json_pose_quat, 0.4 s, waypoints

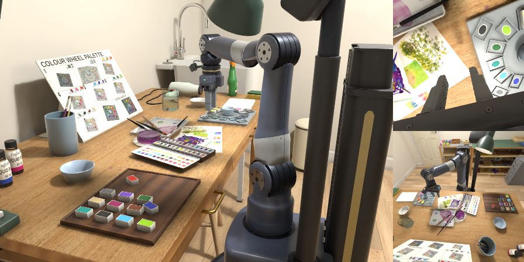R 328 -222 82, -1 0 -100, -6 -100 1, 37. Base. Camera -57 970 402, 33 -89 -32, -94 -35 -1
{"arm": {"position": [0.328, -0.222, 0.082], "rotation": [0.002, 1.000, -0.030, -0.003], "gripper": 0.037}, "base": [0.000, 0.000, 0.000]}

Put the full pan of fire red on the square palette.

{"arm": {"position": [0.363, -0.077, 0.083], "rotation": [0.002, 0.994, 0.105, -0.002]}}
